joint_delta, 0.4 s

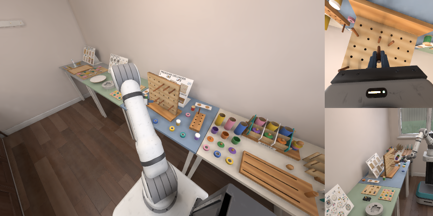R joints 25 42 105 -87 57 118, 511 -420 202, -12 -87 -48, 93 6 -35, 11. Torso joints 553. Base. Head -51 42. Camera -23 85 790, 47 -57 -67, -78 -63 0

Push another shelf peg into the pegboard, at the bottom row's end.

R449699278412643647489 B500500500
